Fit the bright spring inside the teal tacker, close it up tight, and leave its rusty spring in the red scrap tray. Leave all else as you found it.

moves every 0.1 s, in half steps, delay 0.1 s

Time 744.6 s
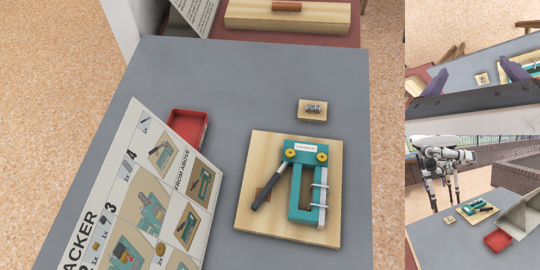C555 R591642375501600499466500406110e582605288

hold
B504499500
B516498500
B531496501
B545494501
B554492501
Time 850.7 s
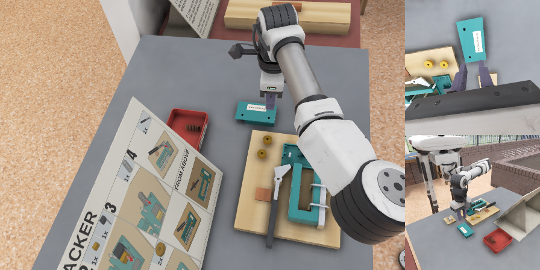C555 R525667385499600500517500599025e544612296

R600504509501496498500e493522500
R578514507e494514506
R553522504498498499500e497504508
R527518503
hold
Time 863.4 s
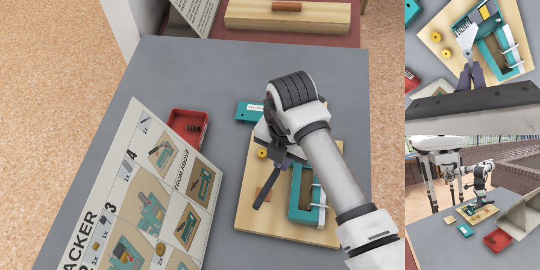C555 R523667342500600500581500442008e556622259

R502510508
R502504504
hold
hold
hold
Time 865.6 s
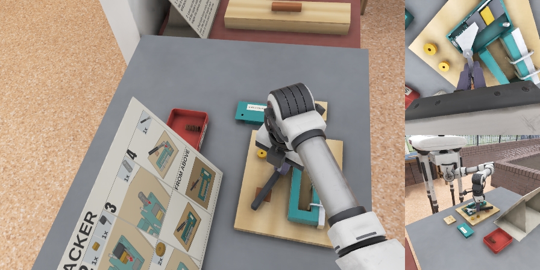C555 R524677344500600500578500438008e554627259

R500510500
R500506500
hold
R500504500
hold
R500500500500500500500
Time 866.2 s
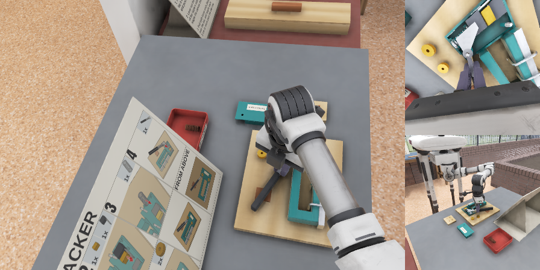C555 R524679344500600500578500438008e554627259

hold
hold
hold
R500500500500500500510
R500500500500500500508
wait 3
R500490500
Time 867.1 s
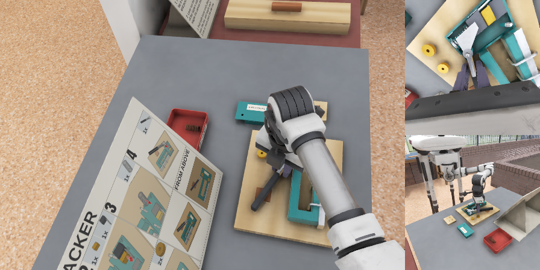C555 R524679344500600501578500438018e554627259

R500474500
R500460500
R499452502499500502540
R498454513500496500540
R494464530500492500540
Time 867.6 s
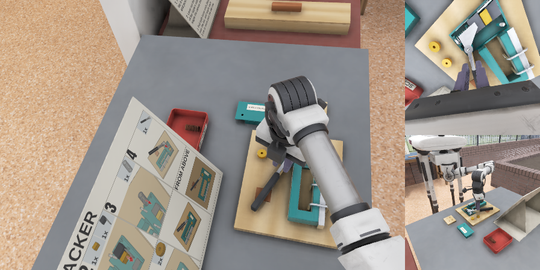C555 R524671344500600500578500438016e555624260

R488480554500486500540
R484492578500480500540
R480500595500474500540
R479502599500474500540
R479502599500474500540
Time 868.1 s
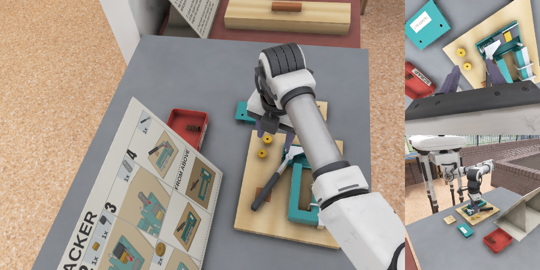C555 R520666360500600500587500450055e548619275

R479502599502474501540
R480506595502474501540
R481512586502474501540
R486524560502482501540
R492538533502492501529
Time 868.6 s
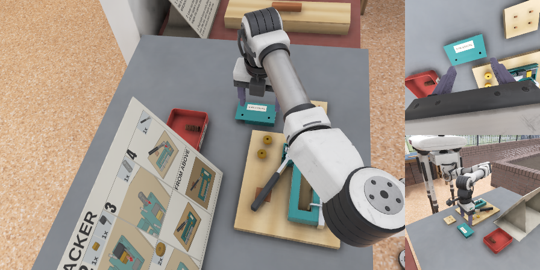C555 R515668385501600500596499472081e541618299

R497532512
hold
hold
hold
hold
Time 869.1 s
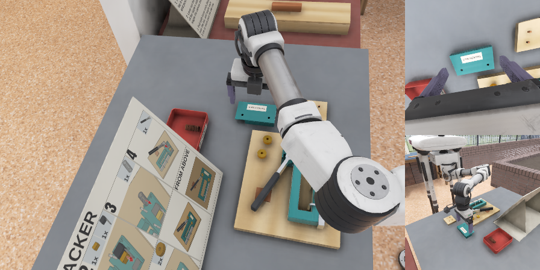C555 R514673389500600501597500476110e540620303

hold
R500514500
R498530499
R498540499
R498538499
R500532500
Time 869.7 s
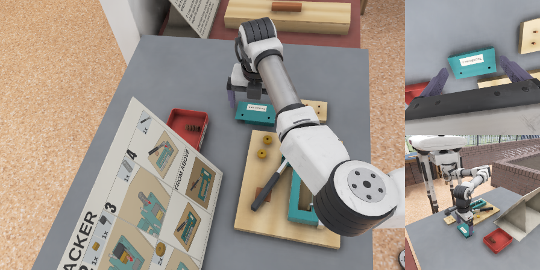C555 R514678389500600501597500476110e539623302

R501522498
R501510498
R500504500
hold
R500500500497500501460
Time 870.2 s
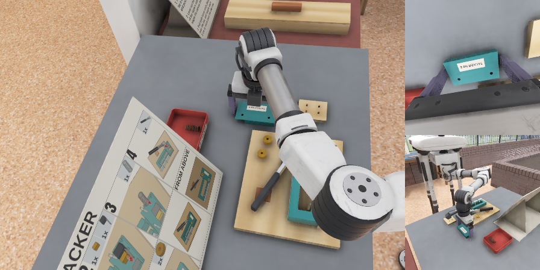C555 R514683389500600501597500476110e539625302

R500500500499500502460
R500500500500500500460
hold
R500498500500500500460
R500500500500500500490
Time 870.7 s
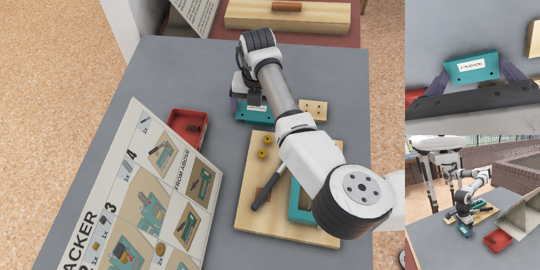C555 R514683389500600500597500476100e539625302

R500500500500500500490
R500500500500500500490
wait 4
R500474500
R500448500
R500432500
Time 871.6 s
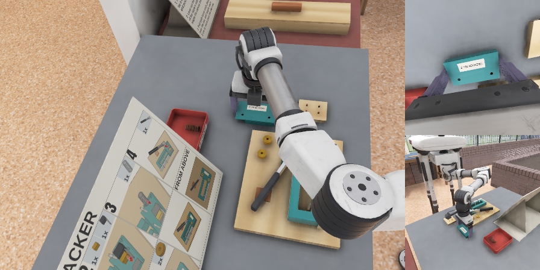C555 R514680389500600500597500476100e539622302

R503432499
R509444487
R519462472
R534482450503500499500
R545496434504500498500
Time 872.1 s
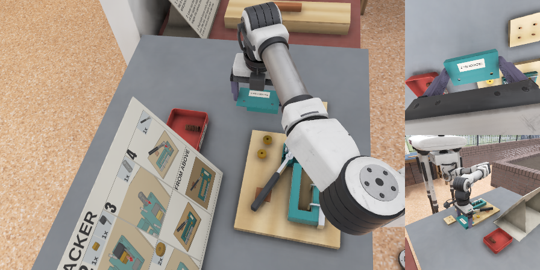C555 R516667386500600500597500476100e541617300

R551500424
R554502420502500497500
R556502420504500498500
R554502420
R549504427501500498500
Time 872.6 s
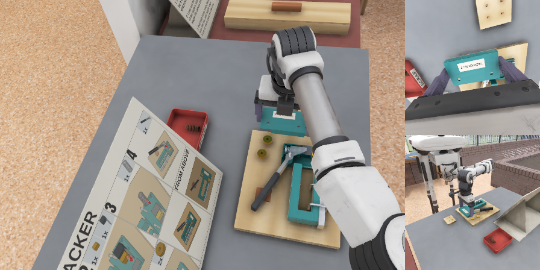C555 R529667367500600504597501476100e548616277

R543510440502500497500
R528518459
R515520478
R504514493
hold
